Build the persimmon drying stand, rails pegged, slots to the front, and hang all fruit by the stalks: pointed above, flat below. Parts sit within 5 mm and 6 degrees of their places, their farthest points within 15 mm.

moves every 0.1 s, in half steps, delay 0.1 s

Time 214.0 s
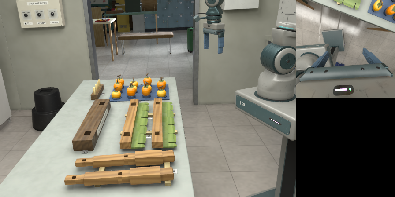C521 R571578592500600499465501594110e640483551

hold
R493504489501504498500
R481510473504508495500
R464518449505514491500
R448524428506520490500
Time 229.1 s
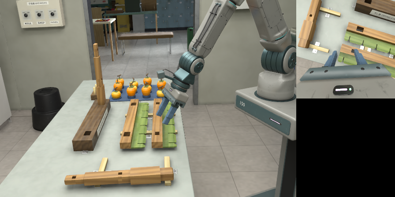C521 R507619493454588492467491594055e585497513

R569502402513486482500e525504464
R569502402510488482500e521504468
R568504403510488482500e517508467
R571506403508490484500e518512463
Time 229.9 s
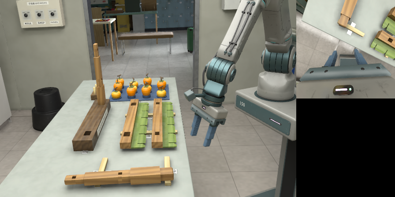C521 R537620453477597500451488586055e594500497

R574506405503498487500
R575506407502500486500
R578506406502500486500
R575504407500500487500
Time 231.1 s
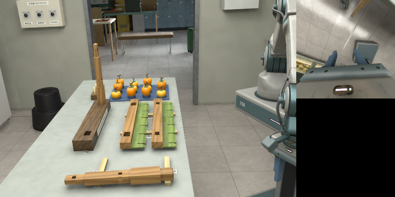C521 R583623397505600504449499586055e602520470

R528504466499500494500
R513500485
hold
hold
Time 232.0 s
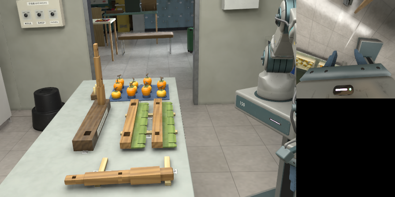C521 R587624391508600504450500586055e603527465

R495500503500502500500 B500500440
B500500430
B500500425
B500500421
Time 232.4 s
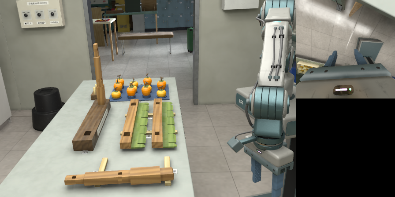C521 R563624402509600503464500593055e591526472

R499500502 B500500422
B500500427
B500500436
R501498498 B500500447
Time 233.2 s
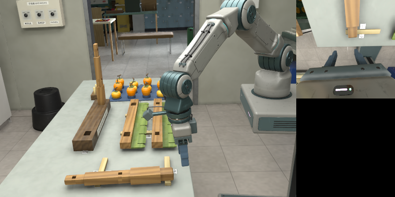C521 R519624436509600500497500600055e568527494

B526500502
R496500502 B542500501
B554500499
B561500499
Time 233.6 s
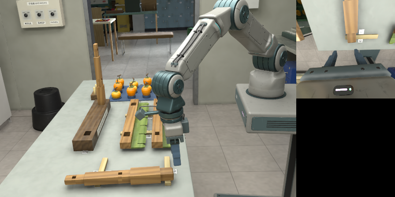C521 R511624437509600500497500600055e560526495

B562500499
B559500499
B551500499
B540500499
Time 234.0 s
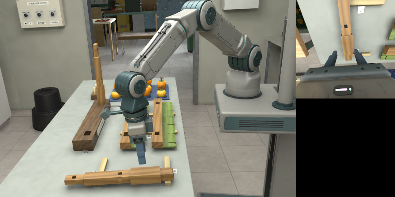C521 R486624441509600500498500600055e535526499

B525500499
hold
hold
hold
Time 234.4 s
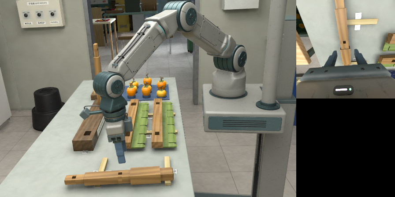C521 R474624443510600500498500600055e523527501

hold
hold
hold
hold
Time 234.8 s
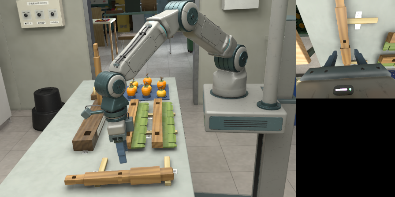C521 R475624443509600500498500600055e524526500

R501514498500498500503
R500526497
R500524497
hold
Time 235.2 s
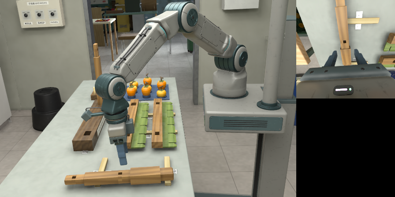C521 R475626443509600500497500600055e524528500

hold
hold
hold
hold
hold
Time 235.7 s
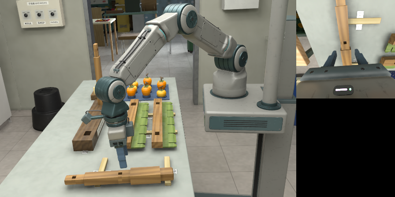C521 R475628442509600500497500600058e523529499

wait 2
R503514500
R506532499
R506548499
R503552500
R502550501
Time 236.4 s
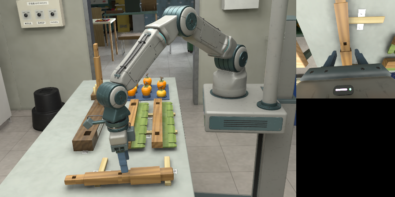C521 R475633442509600500497500600058e522531498

R502544501
R502534501
R502524501
R500512500
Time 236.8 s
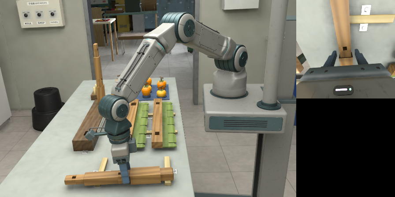C521 R476642442509600500497500600058e521535497

hold
hold
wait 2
R500500500500498500460
R500500500500498500460
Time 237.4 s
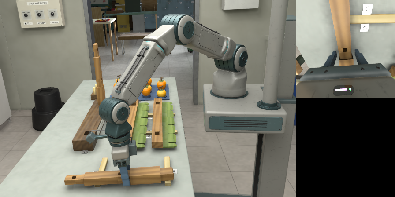C521 R476644442509600500497500600058e520536496

R502500501500500500460
R502498501500500500465
hold
hold
hold
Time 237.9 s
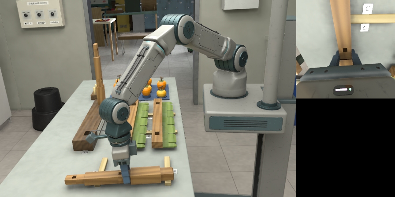C521 R476644442509600500496500600034e521536496

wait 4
R500498500
hold
hold
R500476503
R498454509499500502500
R493430528495500509500
R488424552490500518500
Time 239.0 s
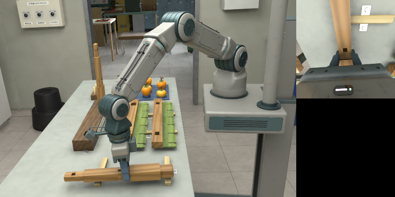C521 R476641442509600500496500600034e521533497

R478428576485502527500
R473440595482502531500
R465450601482502534500
R459452599482502537500
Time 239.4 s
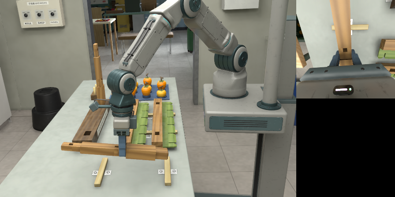C521 R472626456492599490496509599034e528514510

R450452594485502537500
R441450589486500538500
R431448586488500539500
R426448579491500539500
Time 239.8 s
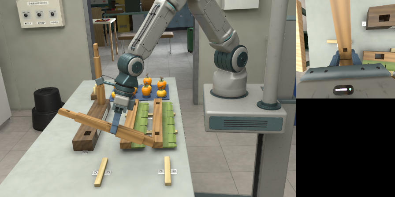C521 R462616476466592479493520598034e534501524

R424450572494500542500
R425454568497502541500
R435458563498504540500
R444462555501506540500
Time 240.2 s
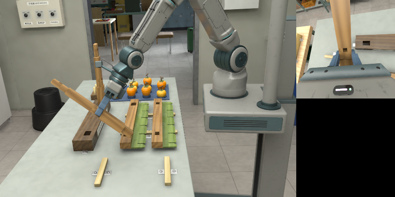C521 R446606491442577475487522597034e537497530

R454466542502508541500
R463472535505510541500
R472478531506512539500
R478480526509514539500
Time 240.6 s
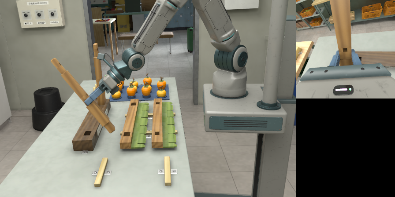C521 R436600500422558479486517598034e539499524

R482482521509516539500
R486484517510516537500
R487486518510516537500
R489486519510516537500
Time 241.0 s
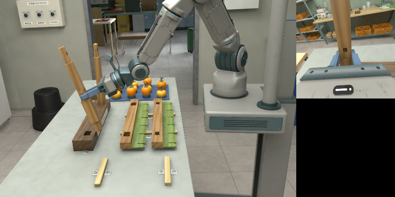C521 R432596505407536491493508599034e541505510

R492492516510514535500
R493502512507512529500
R495514509505508519500
R499520504
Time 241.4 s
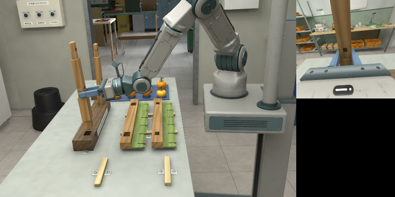C521 R430594509401513502502500600034e539515498

R500514500
hold
R500500500
hold
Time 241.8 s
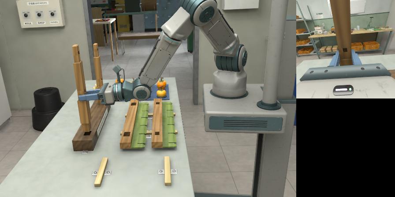C521 R430597509400509504504500600034e537519495

R502500501499500502500
hold
hold
R499498502
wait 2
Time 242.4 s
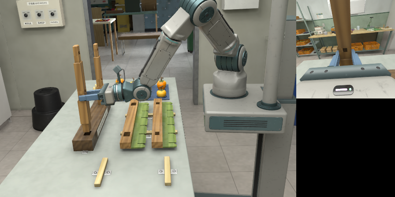C521 R430597509400509504504500600034e537519495

hold
R500510500
R500522500502502501500
R500528500
R501526498
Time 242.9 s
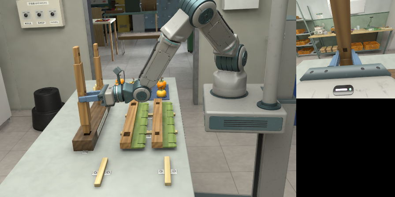C521 R430599509400509504504500600034e536521494

R502524501
R500528500
R500524500
hold
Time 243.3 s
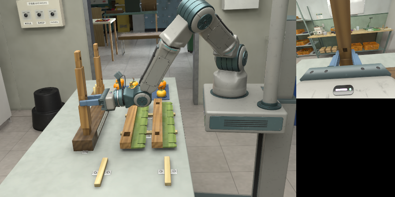C521 R430603509400507505505499600034e534525492

hold
hold
R498524499499498494500
R498536499
R498544499501500493500
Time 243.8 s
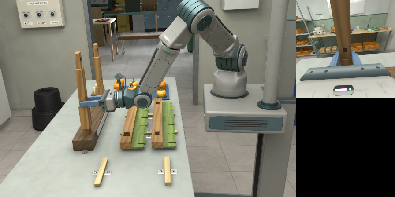C521 R430603509400507504504500600034e534526492

R498544499
R500542500501500493500
R500540500
R501532498
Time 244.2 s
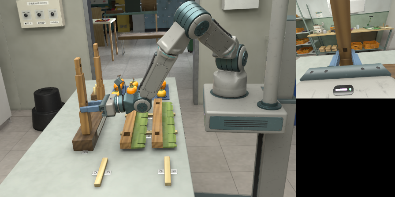C521 R430609509400508504504499600034e532530491

R501522498501500493500
hold
hold
R501512498501500496500
R501502498501500498521
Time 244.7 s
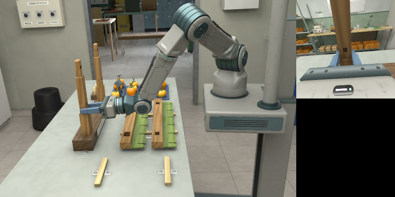C521 R430610509400508504504499600034e531531491

R501500498
R501500498500500500500
R502498501
hold
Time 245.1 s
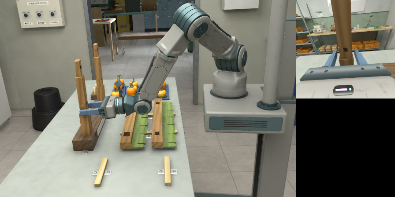C521 R430611509400508504504499600055e531530491

hold
R521500500
R543500499501500498500
R558504499506498492500
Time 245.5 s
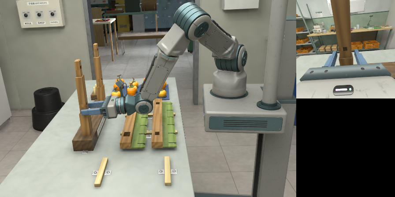C521 R432611509400509504504499600055e532530491

R558508502514496483500
R542512506519496474500
R525514508523494470500
R514516509524494468500
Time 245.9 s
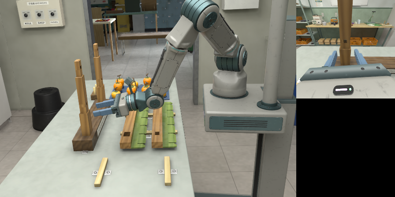C521 R442612510402521503501489599055e538523491

R511516509524494468500
R512514510524492468500
R512514510524492468500
R513514513524490468500
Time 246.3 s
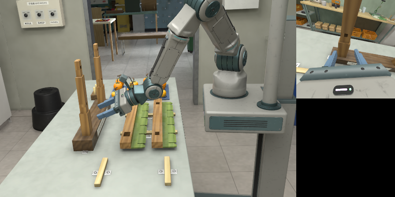C521 R445615511409542503491473596055e541516496

R514514512523488470500
R514514514523486470500
R514514514521484468500
R514514514520482470500
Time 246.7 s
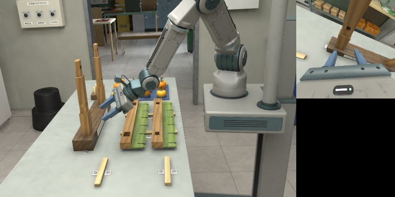C521 R448618514420560504476461589055e543511500

R514514517520480470500
R514512517519478471500
R514512517517476473500
R516512518516474472500
